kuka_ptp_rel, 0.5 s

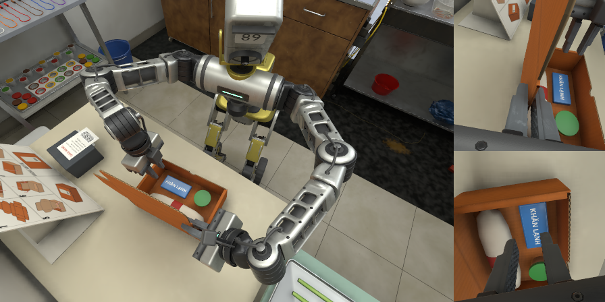R joints 104 34 -80 93 -73 99 -29, 448 -112 122, 0 15 -99, -100 -1 -1, 27. L joints 111 26 -110 51 -12 77 -78, 564 63 185, -9 -86 -51, -99 10 -1, 6. Torso joints 222. Base. Camera 642 175 728, -48 -17 -86, -38 93 3

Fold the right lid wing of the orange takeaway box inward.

R: PTP_REL {A1 -6.15, A2 16.56, A3 9.09, A4 -4.65, A5 9.35, A6 -5.18, A7 -14.43}
R: GRIP(9.8)
L: PTP_REL {A1 -0.09, A2 -0.01, A3 0.03, A4 -0.23, A5 0.01, A6 0.18, A7 -0.10}
L: GRIP(0.2)
